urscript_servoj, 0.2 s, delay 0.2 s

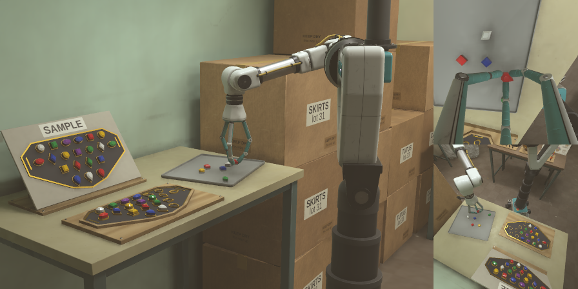R joints 75 95 -89 120 83 -76 -115, 376 -536 52, 0 0 -100, -77 63 0, 17, tips 0 -15 199, 13 7 199, -13 8 199. Torso joints 386. Base. Camera 156 1377 569, 14 -96 -23, -99 -15 0
servoj([1.3055, 1.6655, -1.5558, 2.0963, 1.4469, -1.3262, -2.0093])
rq_move(230)
set_thumb([0.000, -0.015, 0.199])
set_index([0.013, 0.007, 0.199])
set_middle([-0.013, 0.008, 0.199])
set_torso([0.386])
set_base([0.000, 0.000, 0.0000])

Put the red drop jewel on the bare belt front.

servoj([1.3353, 1.4603, -1.5393, 2.2325, 1.4021, -1.4161, -1.6836])
rq_move(252)
set_thumb([0.000, -0.009, 0.197])
set_index([0.005, 0.003, 0.196])
set_middle([-0.005, 0.003, 0.196])
set_base([0.000, 0.000, -0.0003])
